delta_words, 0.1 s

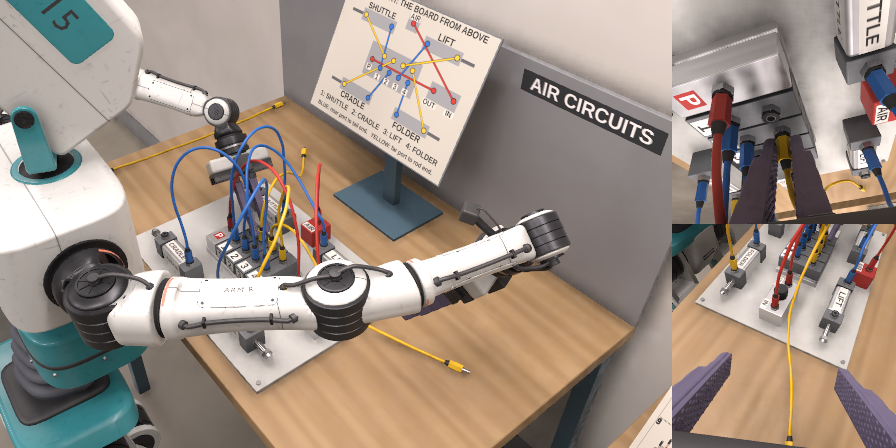R 150 807 800, -53 77 36, 55 0 83, 110. L -159 922 1094, 31 77 -56, 88 0 48, 15. Base. Camera 1000, 0 64 77, 100 0 0

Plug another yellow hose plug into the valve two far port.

R right 1 down 1 away 1 tipaway 0 L right 1 down 13 away 1 tipaway 1 tipleft 1 close 14
